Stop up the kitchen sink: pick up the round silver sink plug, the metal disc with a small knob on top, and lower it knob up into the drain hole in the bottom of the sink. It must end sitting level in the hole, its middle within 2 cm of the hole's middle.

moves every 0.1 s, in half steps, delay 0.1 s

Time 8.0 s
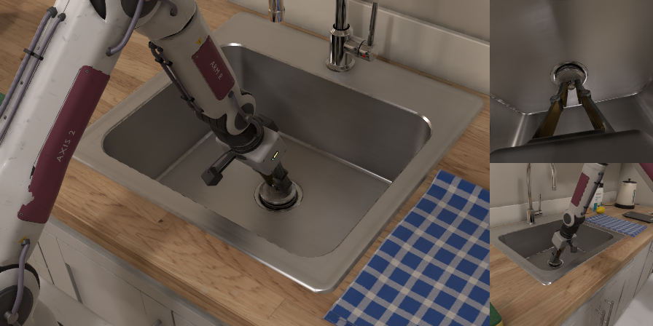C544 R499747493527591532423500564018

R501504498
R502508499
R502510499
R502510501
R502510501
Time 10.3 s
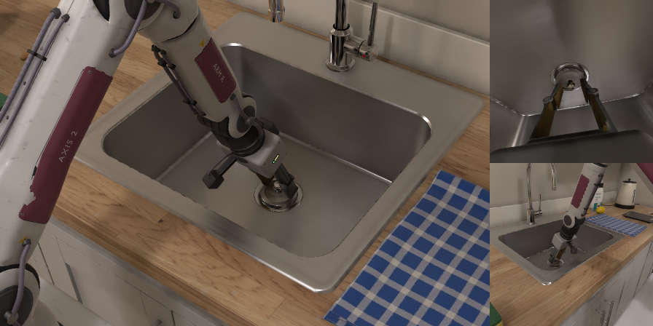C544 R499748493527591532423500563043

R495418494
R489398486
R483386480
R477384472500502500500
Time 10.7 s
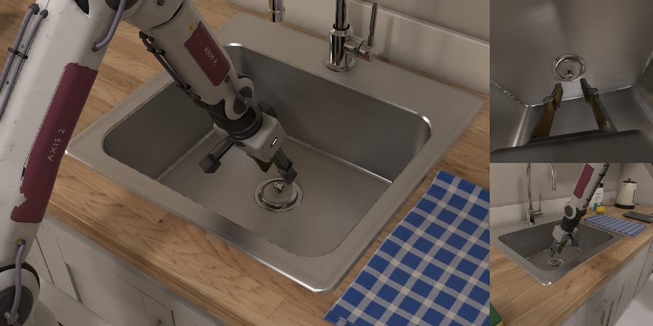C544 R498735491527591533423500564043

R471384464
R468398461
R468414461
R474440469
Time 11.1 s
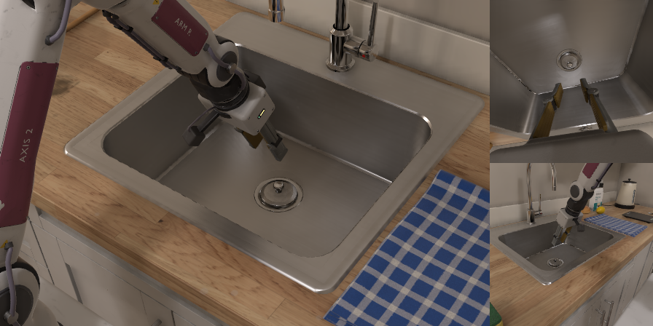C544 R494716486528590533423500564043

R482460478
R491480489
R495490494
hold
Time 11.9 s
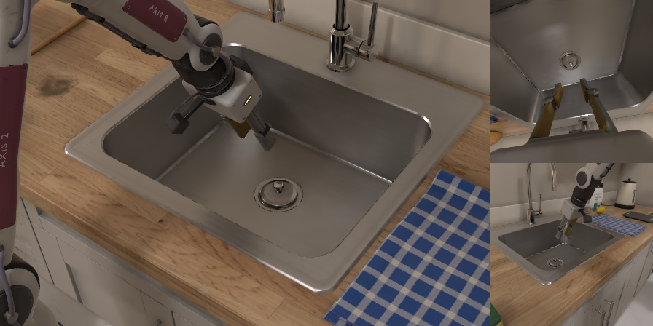C544 R491709482527591532423500564043

hold
hold
hold
hold
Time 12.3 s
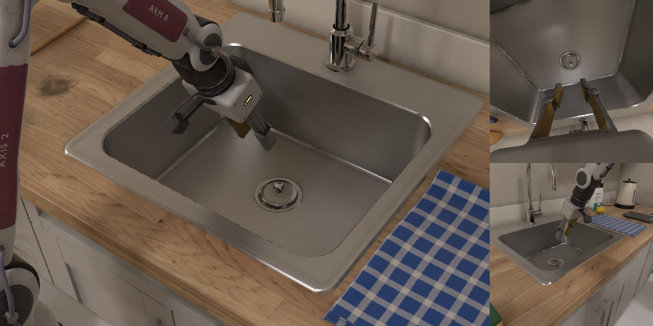C544 R491709482527591532423500564043

hold
hold
hold
hold
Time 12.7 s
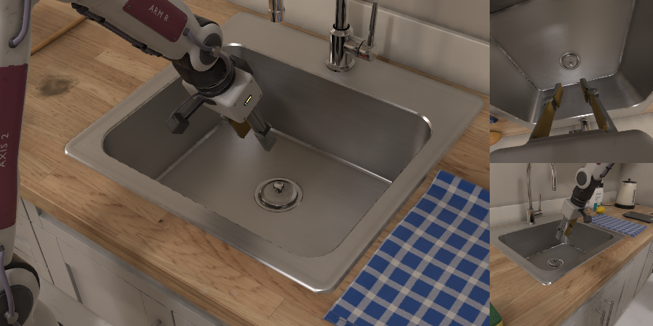C544 R491709482527591532423500564043

done
